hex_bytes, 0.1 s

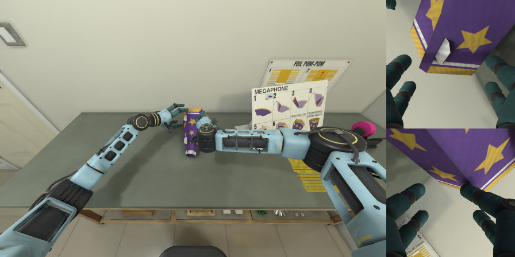R 63 404 487, 8 39 92, -69 -64 33, 39, tips 19 -36 131, 19 18 129, -19 37 131, -19 -37 131. L -65 409 530, 70 34 63, -39 92 -8, 84, tips 19 48 132, 19 -53 131, -19 -53 131, -19 53 131. Base. Head 0 43. Camera 523, 0 68 73, 100 0 0

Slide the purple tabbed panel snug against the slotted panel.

7F08548118447F979185D8008008008008378058008008008008008007D78027BB800800800341800800800800800800800800800800800800800800800800800
